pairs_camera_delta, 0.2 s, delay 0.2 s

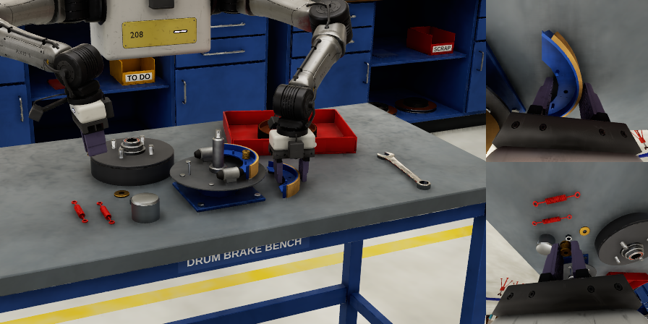R -302 -32 1573, 11 90 41, -41 -34 85, 17. L 109 29 1754, -2 93 36, 98 -5 17, 46. Base. Camera 682, 1 -93 -36

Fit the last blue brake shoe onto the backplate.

R: position x=+0 y=+0 z=+0 grip=-16 | L: position x=+0 y=+0 z=+0 grip=-46 | base forward=+0 left=+0 turn_left=+0.0
